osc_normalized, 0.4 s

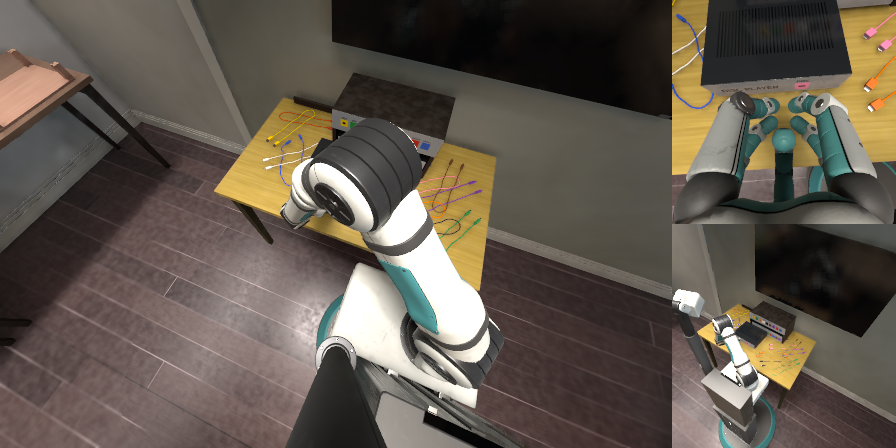R 407 421 898, 72 -2 -70, -60 -53 -60, 24, tips 0 -22 147, 21 -7 147, 10 13 147, 12 -17 93, -15 -5 147. Base. Camera -3 213 1637, 39 15 -91, 37 -93 0

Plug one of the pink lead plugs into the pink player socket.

[0.141, -0.246, 0.051, 0.204, 0.041, -0.692, 0.70, 0.000, 0.000, 0.000, 0.000, 0.000, 0.000, 0.000, 0.000, 0.000, 0.000, 0.000, 0.000, 0.000, 0.000, 0.000, 0.000, 0.000, 0.000]
